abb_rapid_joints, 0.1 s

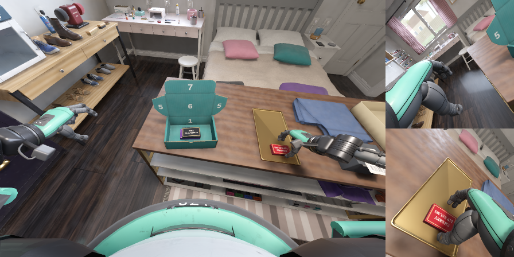R joints 84 99 -119 120 31 -31 63, 356 -399 866, 1 -1 -100, 99 -11 1, 69, tips 15 4 124, 24 89 125, 7 89 125, -10 40 66, -21 39 60. L joints 55 118 -85 135 -34 -11 119, 367 394 999, 42 -8 -90, -89 16 -43, 72, tips 15 -3 125, 24 -90 125, 6 -90 125, -10 -40 66, -21 -39 60. Torso joints 324. Base. Head 0 52. Camera 84 22 1373, 59 -1 -81, 0 -100 2
T_ROB_R: MoveAbsJ [84.0,98.6,-119.0,119.8,30.7,-30.6,62.8], vmax, fine, tool0;
T_ROB_R: g_MoveTo 69.4;
T_ROB_R: Set_thumb [15.3,4.4,124.5];
T_ROB_R: Set_index [23.9,88.9,125.3];
T_ROB_R: Set_middle [6.7,88.6,125.4];
T_ROB_R: Set_ring [-9.6,40.3,66.1];
T_ROB_R: Set_little [-21.4,39.1,59.8];
T_ROB_L: MoveAbsJ [54.5,117.6,-85.2,135.0,-34.0,-10.7,119.3], vmax, fine, tool0;
T_ROB_L: g_MoveTo 71.5;
T_ROB_L: Set_thumb [15.4,-3.4,124.9];
T_ROB_L: Set_index [23.8,-89.7,125.2];
T_ROB_L: Set_middle [6.3,-90.1,124.9];
T_ROB_L: Set_ring [-9.5,-40.0,65.9];
T_ROB_L: Set_little [-21.1,-38.7,59.5];
Set_torso [324.4];
Set_base [0.0,0.0,0.0];
Set_head [-0.1,51.6];

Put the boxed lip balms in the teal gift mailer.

T_ROB_R: MoveAbsJ [83.5,96.4,-121.6,117.8,24.9,-29.0,68.9], vmax, fine, tool0;
T_ROB_R: Set_thumb [15.2,4.7,124.5];
T_ROB_R: Set_index [23.9,89.4,125.3];
T_ROB_R: Set_middle [6.7,88.4,125.4];
T_ROB_R: Set_ring [-9.6,40.4,66.2];
T_ROB_R: Set_little [-21.3,39.6,59.1];
T_ROB_L: MoveAbsJ [54.5,117.6,-85.2,135.0,-34.0,-10.6,119.3], vmax, fine, tool0;
T_ROB_L: g_MoveTo 71.4;
T_ROB_L: Set_index [23.8,-89.5,125.2];
T_ROB_L: Set_middle [6.3,-89.9,124.8];
T_ROB_L: Set_little [-20.9,-38.7,59.6];
